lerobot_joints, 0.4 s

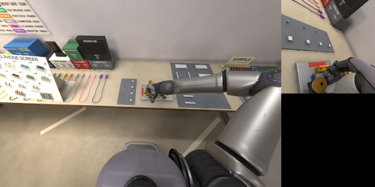R joints 121 41 40 123 51 31 -110, 460 -54 61, 0 0 -100, 83 55 0, 25, tips 4 25 102, 20 63 105, 5 63 105, -9 34 56. Torso joints 763. Base. Head 2 58. Camera 124 0 597, 53 2 -85, 4 -100 0
{"j1.pos": 120.8, "j2.pos": 41.3, "j3.pos": 39.8, "j4.pos": 122.9, "j5.pos": 51.3, "j6.pos": 30.9, "j7.pos": -110.1, "grip.pos": 31, "thumb_x.pos": 4.0, "thumb_y.pos": 25.2, "thumb_z.pos": 102.1, "index_x.pos": 19.8, "index_y.pos": 63.0, "index_z.pos": 104.9, "middle_x.pos": 4.8, "middle_y.pos": 62.7, "middle_z.pos": 104.7, "ring_x.pos": -8.5, "ring_y.pos": 33.8, "ring_z.pos": 55.7, "t1.pos": 762.7, "forward.pos": 0.0, "left.pos": 0.0, "turn_left.pos": 0.0, "pan.pos": 2.4, "tilt.pos": 57.9}

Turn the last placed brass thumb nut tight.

{"j1.pos": 120.4, "j2.pos": 41.6, "j3.pos": 40.0, "j4.pos": 123.6, "j5.pos": 50.5, "j6.pos": 31.3, "j7.pos": -109.3, "grip.pos": 45, "thumb_x.pos": 13.5, "thumb_y.pos": 14.7, "thumb_z.pos": 104.5, "index_x.pos": 19.9, "index_y.pos": 62.7, "index_z.pos": 104.9, "middle_x.pos": 4.7, "middle_y.pos": 62.5, "middle_z.pos": 104.7, "ring_x.pos": -8.5, "ring_y.pos": 33.8, "ring_z.pos": 56.2, "t1.pos": 762.6, "forward.pos": -0.5, "left.pos": 0.1, "turn_left.pos": 0.0, "pan.pos": 2.5, "tilt.pos": 57.9}
